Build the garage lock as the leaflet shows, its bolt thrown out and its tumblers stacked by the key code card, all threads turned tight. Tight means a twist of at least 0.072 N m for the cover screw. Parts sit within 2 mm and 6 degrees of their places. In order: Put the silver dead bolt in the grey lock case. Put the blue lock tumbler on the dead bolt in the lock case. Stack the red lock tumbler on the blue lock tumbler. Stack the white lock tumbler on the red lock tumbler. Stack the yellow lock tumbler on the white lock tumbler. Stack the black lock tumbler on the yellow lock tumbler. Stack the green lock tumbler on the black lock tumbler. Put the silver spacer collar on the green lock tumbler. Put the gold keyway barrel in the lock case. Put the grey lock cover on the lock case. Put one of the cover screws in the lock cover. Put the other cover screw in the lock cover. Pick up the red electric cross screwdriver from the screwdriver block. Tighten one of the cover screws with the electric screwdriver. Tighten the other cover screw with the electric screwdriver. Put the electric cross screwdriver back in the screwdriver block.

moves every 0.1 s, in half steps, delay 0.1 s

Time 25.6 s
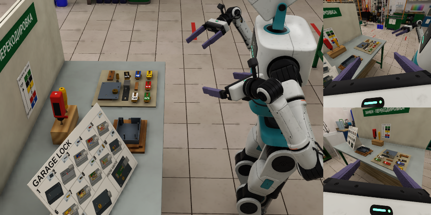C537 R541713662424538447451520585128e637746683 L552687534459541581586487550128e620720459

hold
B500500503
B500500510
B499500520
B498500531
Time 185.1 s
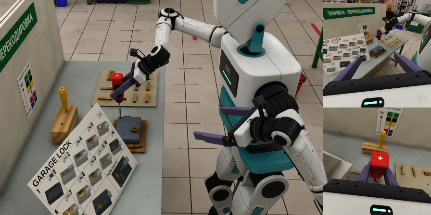C537 R448721568426567502502499600042e508671641 L535687475437541566567487573128e622720423

hold
hold
hold
hold
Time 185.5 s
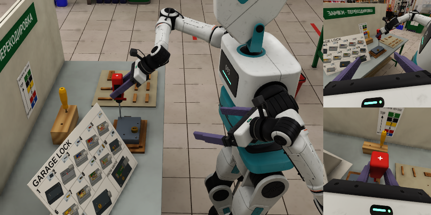C537 R448721568426567501501499600042e508671641 L535687475437541566567487573128e622720423

hold
hold
R498508502498500500500
R498500500498496500500
R498492500
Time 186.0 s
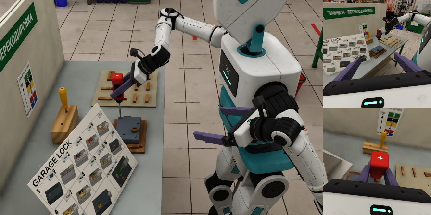C537 R448721568426567500500500600042e508671642 L535687475437541566567487573128e622720423

R500484500
R500476500
R502472500
R502488500
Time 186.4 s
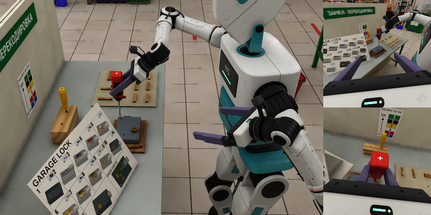C537 R448717568425567499499500600042e509670643 L535687475437541566567487573128e622720423

hold
hold
hold
R496494498
R488488495
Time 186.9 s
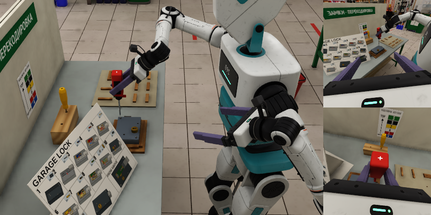C537 R447717568425567500500500600042e509670643 L535687475437541566567487573128e622720423

R476480491
R463474486
R445474479500502500500
R429478474e480488457
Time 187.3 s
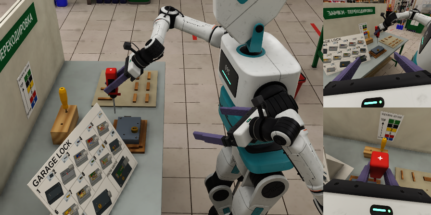C537 R437712564426567500501500600042e506668638 L535687475437541566567487573128e622720423

R417486470500502500500e479488449
R407490469500504502500
R405492469
R405494471
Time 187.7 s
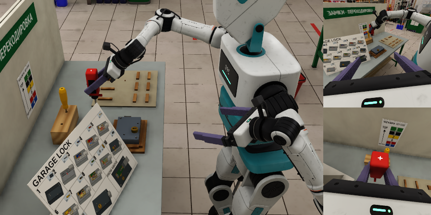C537 R419711559426567503503499600042e501667625 L535687475437541566567487573128e622720423

R405494475500500502500
R405498479
R411500481
R419504486498500502500
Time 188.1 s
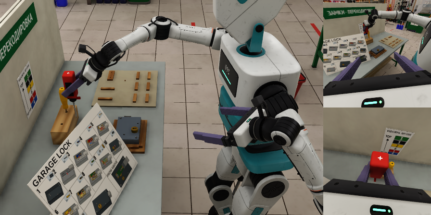C537 R398711554426568503503499600042e498670609 L535687475437541566567487573128e622720423

R436508493
R456514496500500502500
R476514499
R492508500
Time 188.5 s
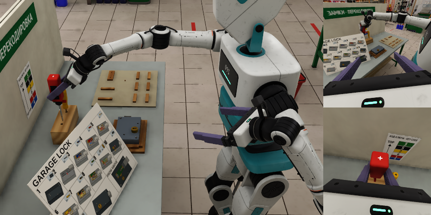C537 R388714553426567502503500600042e497673597 L535687475437541566567487573128e622720423

R498504500
hold
hold
R502498500
hold
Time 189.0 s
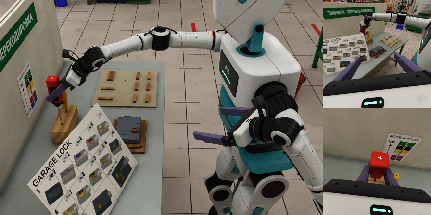C537 R387714553426567502503500600042e497674597 L535687475437541566567487573128e622720423

hold
R500502500
R500506502
R500514502
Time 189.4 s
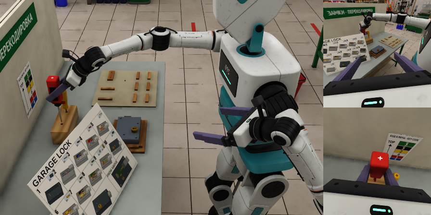C537 R387715553426567502503500600042e497674597 L535687475437541566567487573128e622720423

R500518502
R500528500
R500536498
R500544498
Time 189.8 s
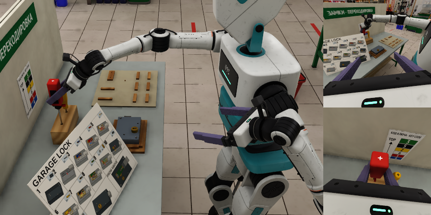C537 R387721553426567503503500600042e497677597 L535687475437541566567487573128e622720423

R502546500
R502542500
R500532500
R502522500
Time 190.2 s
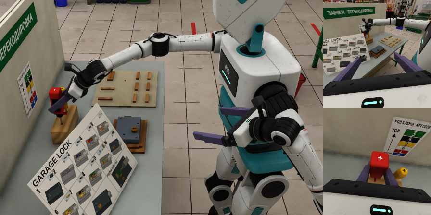C537 R387730553426567503503500600042e497682597 L535687475437541566567487573128e622720423

R502514500500500500524
hold
hold
hold
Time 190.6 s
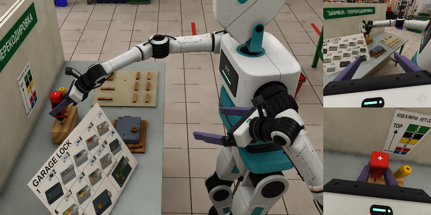C537 R387733553426567503503500600042e497683597 L535687475437541566567487573128e622720423

hold
hold
hold
hold
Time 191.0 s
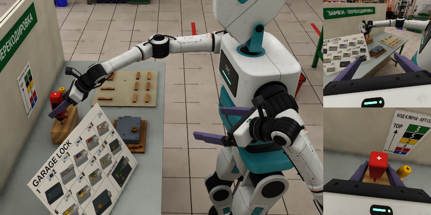C537 R387733553426567502503500600066e497682597 L535687475437541566567487573128e622720423

R506496500
R516492499
R532482498
R544474500
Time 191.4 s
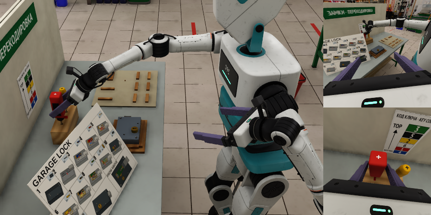C537 R390732553426567502503500600066e497681602 L535687475437541566567487573128e622720423

R554470501
R560470503e504472548
R566470509e507468552
R569474518
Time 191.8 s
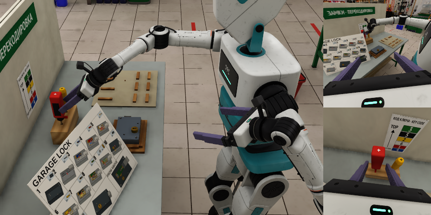C537 R402725553425567502503500600066e498675613 L535687475437541566567487573128e622720423

R575480526
R582486534500498498500
R588494538500496496500
R590500539500496494500
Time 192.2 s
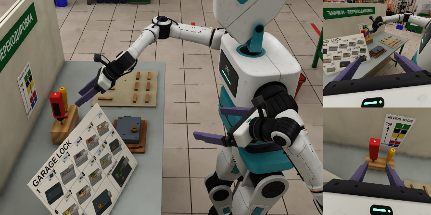C537 R419721559425567501502500600066e502672629 L535687475437541566567487573128e622720423

R594506537500496494500e527492561
R596510537502494494500e531494564
R596512537502494494500e533496562
R596512537500494494500
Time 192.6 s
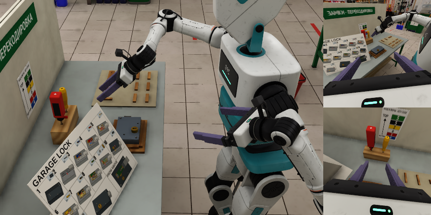C537 R440722567428569498497500600066e509671643 L535687475437541566567487573128e622720423

R590510535500496494500
R579508530500496494500
R557508521
R535506514502498496500
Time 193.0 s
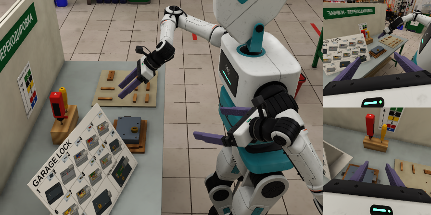C537 R460724574430571495493500600066e515672652 L535687475437541566567487573128e622720423

R516504507
hold
R500500500
hold
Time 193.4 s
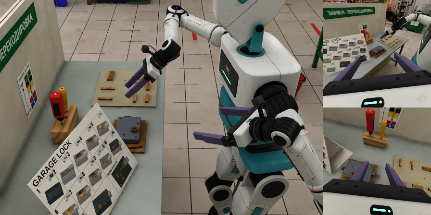C537 R462724575431572495493500600066e516672653 L535687475437541566567487573128e622720423

hold
hold
hold
hold
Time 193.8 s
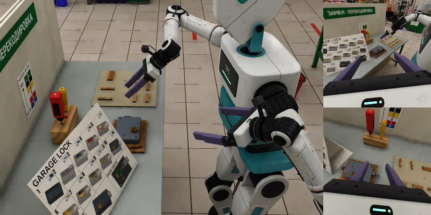C537 R462724575431572495493499600066e516672653 L535687475437541566567487573128e622720423

hold
hold
hold
hold
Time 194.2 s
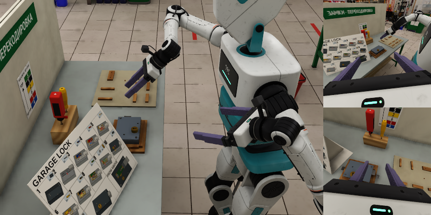C537 R462724575431572495493499600066e516672653 L535687475437541566567487573128e622720423

done
